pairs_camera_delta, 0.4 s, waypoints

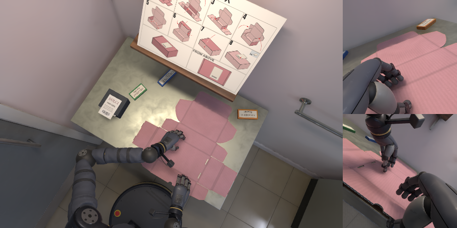R 34 344 1150, 7 -25 97, 31 -92 -26, 50, tips 15 11 124, 21 76 125, 4 76 125, -12 77 122, -28 79 110. L 45 154 1204, 41 25 88, -51 86 -1, 42, tips 15 -19 124, 21 -76 126, 4 -76 125, -12 -77 122, -27 -79 109. Base. Camera 1231, 0 -22 -98

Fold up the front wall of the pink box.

R: position x=+26 y=-46 z=-24 rotation rx=-9.0 ry=-4.2 rz=+7.5 grip=-18 thumb thumb_x=-1 thumb_y=+12 thumb_z=+0 index index_x=+0 index_y=+0 index_z=+0 middle middle_x=+0 middle_y=+0 middle_z=+0 ring ring_x=+0 ring_y=+0 ring_z=+0 little little_x=+0 little_y=+0 little_z=+0 | L: position x=+0 y=+5 z=+17 rotation rx=+0.1 ry=-0.6 rz=+0.0 grip=+16 thumb thumb_x=-6 thumb_y=+16 thumb_z=+1 index index_x=+0 index_y=+0 index_z=+0 middle middle_x=+0 middle_y=-1 middle_z=+0 ring ring_x=+0 ring_y=+0 ring_z=+0 little little_x=+0 little_y=-1 little_z=+0 | base forward=+0 left=+0 turn_left=+0.0
